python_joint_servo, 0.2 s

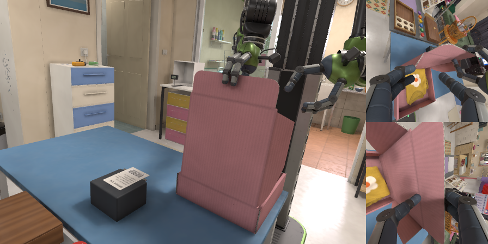R joints -25 22 90 -4 -104 24, 662 -4 1119, 75 -1 -66, 66 0 75, 25, tips 0 -20 145, 12 21 147, -12 23 146. L joints 15 9 90 84 -91 65, 608 150 1113, 53 -59 -62, -22 -79 57, 46, tips 0 32 145, 12 -31 146, -12 -31 146. Torso joints 822. Base. Camera 1237 244 1188, -79 -54 -28, -58 81 8
right.servo_j([-0.441, 0.381, 1.567, -0.067, -1.810, 0.428])
right.gripper.move(0.025)
right.move_thumb(0.000, -0.020, 0.145)
right.move_index(0.012, 0.021, 0.147)
right.move_middle(-0.012, 0.023, 0.146)
left.servo_j([0.267, 0.153, 1.565, 1.466, -1.585, 1.136])
left.gripper.move(0.046)
left.move_thumb(0.000, 0.032, 0.145)
left.move_index(0.012, -0.031, 0.146)
left.move_middle(-0.012, -0.031, 0.146)
torso.move(0.822)
base.move(0.000, 0.000, 0.000)

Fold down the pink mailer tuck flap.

right.gripper.move(0.017)
right.move_thumb(0.000, -0.015, 0.145)
right.move_index(0.012, 0.016, 0.147)
right.move_middle(-0.012, 0.019, 0.146)
left.move_middle(-0.012, -0.032, 0.146)
